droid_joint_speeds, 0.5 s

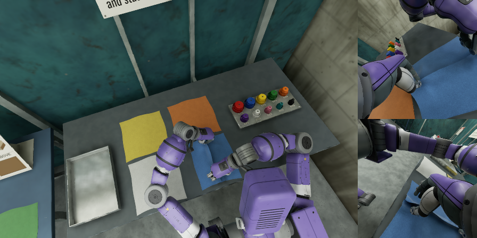R joints 150 30 -69 118 113 -71 5, 399 50 38, 1 0 -100, 0 100 0, 34, tips 15 22 124, 24 71 125, 6 72 125, -10 40 66. L joints 154 34 -83 81 126 -80 -38, 576 50 46, 0 0 -100, 0 100 0, 0, tips 15 -43 122, 17 -57 123, 6 -45 62, -10 -44 55. Torso joints 109. Base. Camera 258 221 989, 46 -8 -88, -30 -95 -8

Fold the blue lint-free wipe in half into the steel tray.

[-0.03, 0.01, -0.02, 0.02, -0.03, 0.02, -0.01, 0.64, 0.000, 0.000, 0.000, 0.000, 0.000, 0.000, 0.000, 0.000, 0.000, 0.000, 0.000, 0.000, 0.00, 0.00, 0.00, 0.00, 0.00, 0.00, 0.00, 1.00, 0.000, 0.000, 0.000, 0.000, 0.000, 0.000, 0.000, 0.000, 0.000, 0.000, 0.000, 0.000, 0.000, 0.000, 0.000, 0.000]
